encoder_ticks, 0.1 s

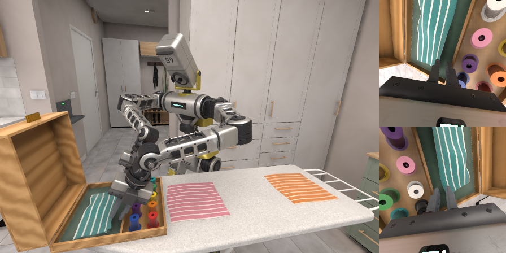R joints 94 -14 -110 67 72 -77 31, 504 108 924, 47 -14 -87, 71 -52 47, 16. L joints 86 47 -97 79 97 -52 -99, 587 224 922, 33 -34 -88, -71 52 -47, 15. Torso joints 422. Base. Camera 777 658 1310, -73 -63 -26, -66 75 2
3115,1885,801,2809,2866,1167,2396,16,3023,2583,949,2943,3151,1452,926,15,422,0,0,2048

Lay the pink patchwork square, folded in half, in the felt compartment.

3137,1889,808,2824,2891,1167,2399,16,3043,2592,948,2959,3148,1425,938,16,420,0,0,2048
